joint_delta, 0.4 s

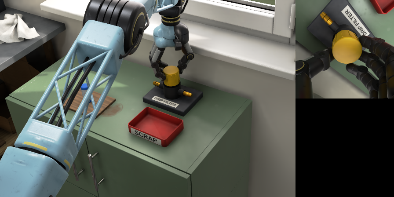R joints -12 67 10 45 -7 70 -116, 931 261 918, -5 4 -100, -71 70 6, 38, tips 0 -29 175, 30 33 178, 0 33 178, -30 14 174. Torso joints 531. Camera -159 -536 1815, 61 51 -60, 58 -81 -9

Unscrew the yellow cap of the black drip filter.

R500498501503503495504503t500499500i500501500m500501500r500502500
